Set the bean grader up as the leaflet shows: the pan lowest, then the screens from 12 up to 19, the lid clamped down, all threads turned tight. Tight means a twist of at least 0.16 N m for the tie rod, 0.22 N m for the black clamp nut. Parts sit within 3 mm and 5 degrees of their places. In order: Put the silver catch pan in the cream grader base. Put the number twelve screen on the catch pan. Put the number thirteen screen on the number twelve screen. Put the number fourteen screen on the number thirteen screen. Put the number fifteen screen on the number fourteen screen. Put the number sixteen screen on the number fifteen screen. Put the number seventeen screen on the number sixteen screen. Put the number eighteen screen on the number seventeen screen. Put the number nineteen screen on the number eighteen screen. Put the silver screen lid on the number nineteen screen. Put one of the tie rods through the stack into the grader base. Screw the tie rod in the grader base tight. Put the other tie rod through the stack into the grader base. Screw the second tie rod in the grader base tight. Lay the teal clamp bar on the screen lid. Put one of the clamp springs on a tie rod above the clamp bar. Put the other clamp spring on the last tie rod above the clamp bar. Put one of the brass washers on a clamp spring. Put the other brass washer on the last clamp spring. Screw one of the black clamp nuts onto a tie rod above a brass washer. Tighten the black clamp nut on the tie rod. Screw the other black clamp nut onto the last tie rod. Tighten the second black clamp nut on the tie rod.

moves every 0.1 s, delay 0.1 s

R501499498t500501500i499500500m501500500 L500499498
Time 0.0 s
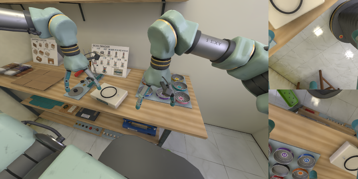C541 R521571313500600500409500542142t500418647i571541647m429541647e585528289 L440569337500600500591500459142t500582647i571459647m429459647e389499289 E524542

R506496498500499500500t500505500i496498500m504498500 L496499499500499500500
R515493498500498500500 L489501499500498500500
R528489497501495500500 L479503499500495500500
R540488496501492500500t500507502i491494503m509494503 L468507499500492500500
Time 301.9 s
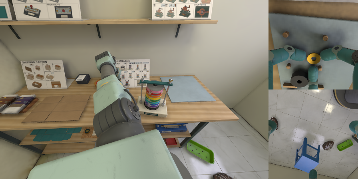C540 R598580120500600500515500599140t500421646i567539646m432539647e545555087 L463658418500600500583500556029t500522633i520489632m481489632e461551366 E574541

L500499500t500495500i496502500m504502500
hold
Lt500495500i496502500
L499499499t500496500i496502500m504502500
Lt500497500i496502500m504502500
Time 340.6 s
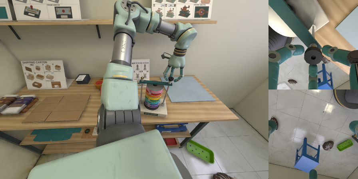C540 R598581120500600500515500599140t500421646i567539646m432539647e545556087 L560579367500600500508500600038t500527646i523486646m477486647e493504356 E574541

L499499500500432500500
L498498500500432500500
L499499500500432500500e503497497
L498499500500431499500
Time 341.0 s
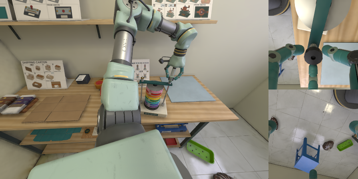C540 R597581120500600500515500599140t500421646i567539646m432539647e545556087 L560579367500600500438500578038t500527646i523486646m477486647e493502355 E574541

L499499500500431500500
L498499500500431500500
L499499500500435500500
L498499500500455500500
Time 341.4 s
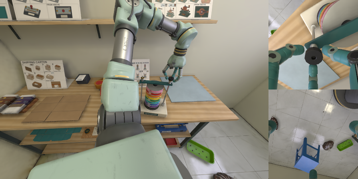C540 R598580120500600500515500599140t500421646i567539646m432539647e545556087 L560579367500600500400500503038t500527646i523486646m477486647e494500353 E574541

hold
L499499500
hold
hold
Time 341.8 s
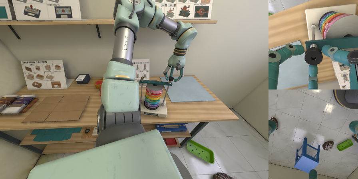C540 R597581120500600500515500599140t500421646i567539646m432539647e545556087 L560579367500600500403500475038t500527646i523486646m477486647e495498352 E574541

L498499500500509500500t500497501i497502501m504503500
L498499500500520500500t500496501i496502501m505503500
L498499500500538500500t500496500i496503500e498507506
L499499500500554500500t500499500i494503500m505503500
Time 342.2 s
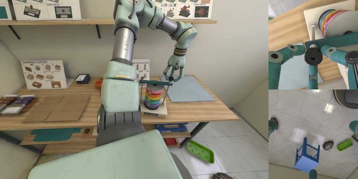C540 R597581120500600500515500599140t500421646i567539646m432539647e545556087 L560579367500600500400500497031t500524647i520488647m479489647e494499353 E574541

L499499500500564500500t500497499i496502498m504502498
L499500500500568500500t500492497i491505495m510505495
L499499500500569500500t500487495i487510492m514508492
L499499500500569500500t500486494i485512492m516509492
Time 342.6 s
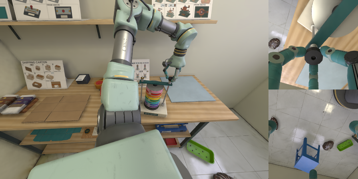C540 R597581120500600500515500599140t500421646i567539646m432539647e545556087 L560580367500600500430500572027t500522646i518488646m482490646e493502355 E574541

L498498500500568500500i486512492
L499498500500568500500
L499498500500569500500e499508505
L499498500500569500500i487513492
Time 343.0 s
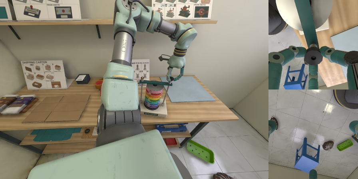C540 R597581120500600500515500599140t500421646i567539646m432539647e545556087 L560580367499600500498500600026t500522646i518488646m482490646e493503355 E574541

L499498500500568499500
L499498500500568500500
L499498501500569500500
L499499501500569500500
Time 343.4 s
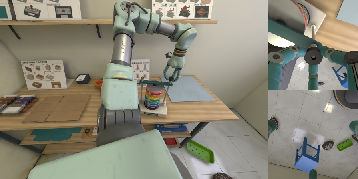C540 R598581120500600500515500599140t500421646i567539646m432539647e545556087 L560579367500600500581500559026t500522646i518488646m482490646e492505357 E574541

L500499500500569500500
L500498500500568500500i487513492m513510493
L500498500500568500500
L500498500499569500500e500505503
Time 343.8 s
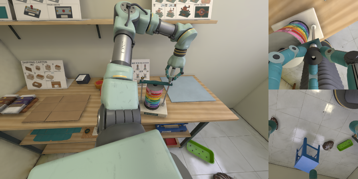C540 R598581120500600500515500599140t500421646i567539646m432539647e545556087 L560580367500600500597501477026t500522646i518488646m482490646e492506357 E574541

L500498500500569500500
L500498499500569500500
L500498499500568500500
L500498499499569500500
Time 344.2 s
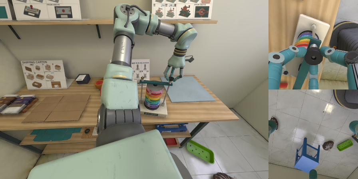C540 R598580120500600500515500599140t500421646i567539646m432539647e545555087 L560580367500600500555501416026t500522646i518488646m482490646e492507358 E574541

L500498499499569500500i488514492
L499498499500569499500
L499498498500568499500e500504502
L499498498500564500500
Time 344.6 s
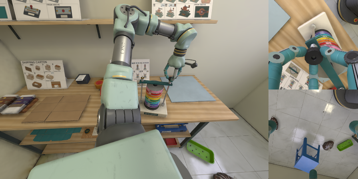C540 R598580120500600500515500599140t500421646i567539646m432539647e545556087 L560580367500600500462500407027t500522646i518489646m482490646e491508358 E574541

L499499499500545500500
hold
L499498499500506500500t500488495i490513493m511507494
Lt500490496i493511495m508506496
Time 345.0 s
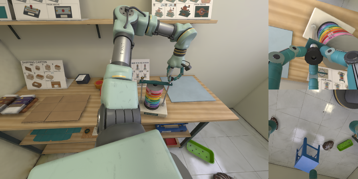C540 R597580120500600500515500599140t500421646i567539646m432539647e545555087 L560579367500600500429500429027t500522646i518489646m482490646e491508359 E574541

hold
L499498498500499500500t500492497i494507496m506504497
L499498498500492500500t500497499i498503499m502501499
L499498499500482500500t500501500i500499500m499500500
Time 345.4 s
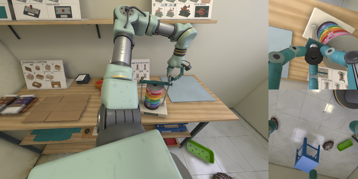C540 R597580120500600500515500599140t500421646i567539646m432539647e545555087 L560579367500600500431500427028t500523647i518489646m481489646e491508358 E574541

L499499499500463500500t500502500i502499500m498500500
L499499499500446500500t500503500i503498500m497500500
L498499499500436500500t500503500m498500500e501500501
L498498499500432500500
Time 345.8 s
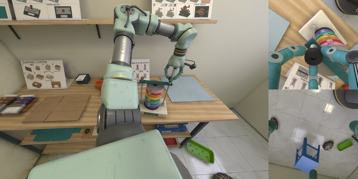C540 R597580120500600500515500599140t500421646i567539646m432539647e545555087 L560579367500600500472500404033t500525647i521488646m479488647e492507358 E574541

L499499500500431499500t500501500
L499500500500431500500
L499499500500432500500t500499500
L499498500500432500500i501500500m499499500e502500499
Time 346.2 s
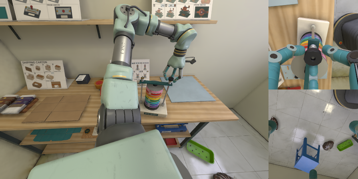C540 R597581120500600500515500599140t500421646i567539646m432539647e545556087 L560580367500600500555500416036t500527647i522487647m478488647e492507358 E574541

L498498500501431500500t500500499
L498499500500431500500t500501500
L498499500500431500500i501500500
L499499500500431500500
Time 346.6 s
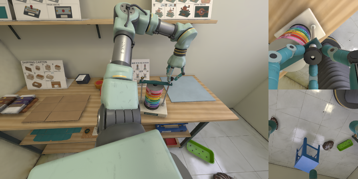C540 R598580120500600500515500599140t500421646i567539646m432539647e545556087 L560579367500600500600500498037t500527646i523487647m477487647e492506358 E574541

L499499500500431500500e503498499
L499499500500432500500
L499499500501432500500
L499499500501431500500
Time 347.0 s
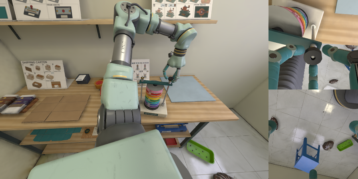C540 R597581120500600500515500599140t500421646i567539646m432539647e545556087 L560580367500600500567500575038t500527647i523487647m477487647e492505357 E574541

L499499500500431500500
L499499500500431500500e502498499
L499498500500432500500
L498499500500431500500
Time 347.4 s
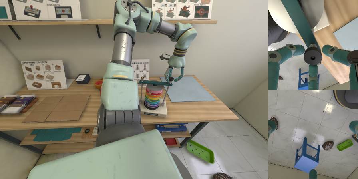C540 R597581120500600500515500599140t500421646i567539646m432539647e545556087 L560580367500600500486500599038t500527647i523487647m477487647e493504356 E574541

L498499500500431500500
L498499500500431500500
L499498499500432500500
L499499500500432500500e504496496
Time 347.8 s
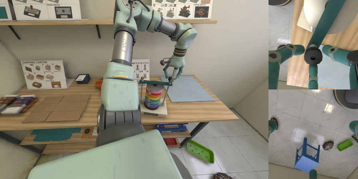C540 R597581120500600500515500599140t500421646i567539646m432539647e545556087 L560580367500600500416500554038t500527647i523487647m477487647e494501354 E574541

L499499500500431500500
L499499500500435500500
L499499500500455500500
L498499500
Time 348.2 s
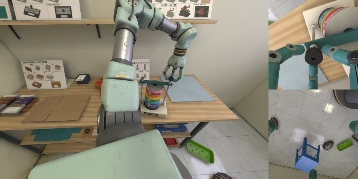C540 R598580120500600500515500599140t500421646i567539646m432539647e545556087 L560579367500600500401499485038t500527647i523487647m477487647e494500353 E574541

hold
L498499500500499500500
hold
L499499500
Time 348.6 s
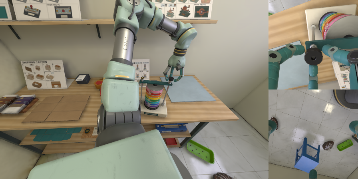C540 R597580120500600500515500599140t500421646i567539646m432539647e545555087 L560579367500600500403499474038t500527647i523487647m477487647e495499353 E574541

L499499500500502499500t500496500i496502500m504502500
L499499500500509499500t500495500m505503500
L499499500500520500500t500495500i496502500m505503500
L499499500500538500500t500495500i496503500m501501500
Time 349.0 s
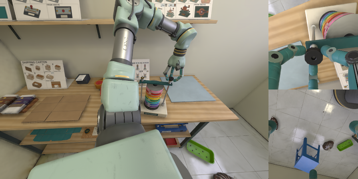C540 R597581120500600500515500599140t500421646i567539646m432539647e545555087 L560579367500600500402500480031t500524647i520488647m480488647e494499353 E574541

L499499499500555500500t500499500i499501500m503501499
L499499500500566500500t500491496i490507495m513507494e498509507
L498499500500569500500t500485493i482511490m520511489
L499499500500569500500t500482491i479513487m523513487
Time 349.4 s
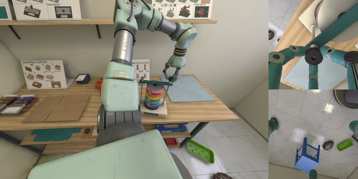C540 R598581120500600500515500599140t500421646i567539646m432539647e545556087 L560580367500600500417500556027t500522647i518489646m482489647e493502355 E574541

L499499500500569500500t500480490i478514486m524514485
L499498500500570499500t500479489i476516484m525516483
L499498500500570499500
L499498500500570500500
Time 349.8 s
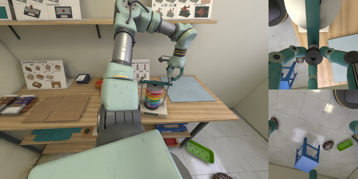C540 R597581120500600500515500599140t500421646i567539646m432539647e545556087 L560580367500600500478500598026t500521646i518489646m483489646e493503356 E574541

L499498500500570500500m524516484
L499498500500570500500
L499498500500570499500e499506504
L499498500500570499500
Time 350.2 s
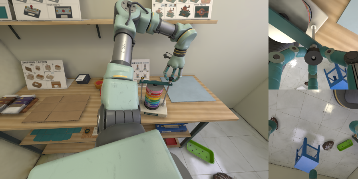C540 R598581120500600500515500599140t500421646i567539646m432539647e545556087 L560580367500600500570500572026t500521646i518489646m483489646e492505357 E574541

L500498500500568500500
L500498500500558500500
L500498499500547500500
L500498499500540499500
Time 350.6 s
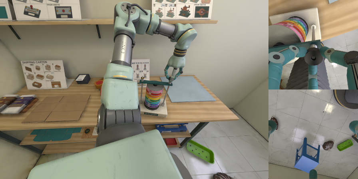C540 R598581120500600500515500599140t500421646i567539646m432539647e545556087 L560580367499600500600501505026t500521646i517489646m483489646e492506357 E574541

L500498499500537499500i477517484m524517484
L499498499500537499500
L499498499500537500500e501503502
L500498499500537500500
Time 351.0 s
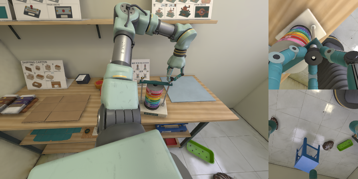C540 R598581120500600500515500599140t500421646i567539646m432539647e545556087 L560580367500600500594500465026t500521646i517489646m483489646e492506357 E574541

L500498499500536500500
L499498499500536500500
L499498499500536500500
L499498499500537500500
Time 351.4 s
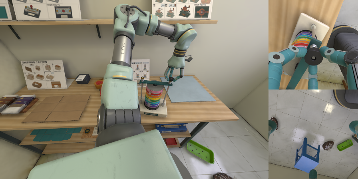C540 R598581120500600500515500599140t500421646i567539646m432539647e545556087 L560580367500600500568500427026t500521646i517489646m483489646e492507358 E574541

L500498499500537500500t500482491i480516486m521516486
L499498499500537500500t500481490i479517485m523517485
L499498499500536500500t500479489i477518484m524517484
L499498498500536500500i478518484
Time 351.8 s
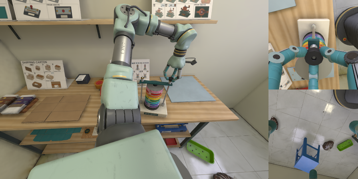C540 R598581120500600500515500599140t500421646i567539646m432539647e545556087 L560580367500600500528500404026t500522646i517489646m482490646e492507358 E574541

L499498498500537500500t500481491i481516487m521515487e501504502
L499497498500537500500t500480490i479518485m523516485
L499498499499537500500t500479489m524516484
L499498499500537500500m525516484
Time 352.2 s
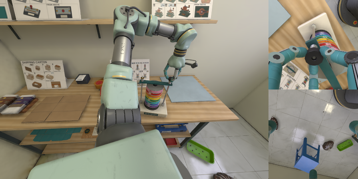C540 R597581119500600500515500599140t500421646i567539646m432539647e545556087 L560580367500600500483500401026t500522646i517489646m482491646e491508358 E574541

L498498498500537500500i479519485m525515484
L498498498500537500500
L498498499500535500500
L498498499500524500500i481521485
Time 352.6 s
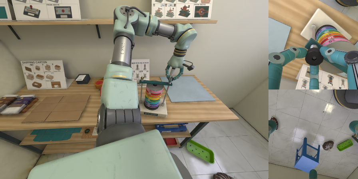C540 R597581120500600500515500599140t500421646i567539646m432539647e544556087 L560580367500600500441500419026t500522646i516488645m480492646e491508359 E574541

Li482521485m527513484
hold
Li483522485m529511483
L498499500500500500500
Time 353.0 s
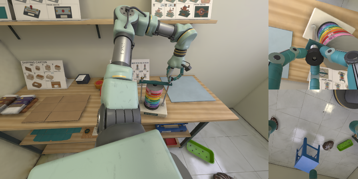C540 R597581120500600500515500599140t500421646i567539646m432539647e544556087 L560580367500600500430500429026t500522646i515488645m480492646e491508359 E574541

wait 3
Li483523485m529511484
Lt500483492i484515489m522509489
L498498500t500494498i495506497m508503497
Lt500501500i500499500m499500500
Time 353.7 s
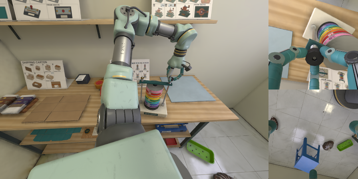C540 R597581120500600500515500599140t500421646i567539646m432539647e544556087 L561580367500600500430500429026t500522646i516488645m480492647e491508359 E574541

L498497500t500502500i502500500m498499500
L498496500t500503500i503500500m498499500
L498488500t500504500i504499500m497498500
L497479500t500508500i509497500m494494500
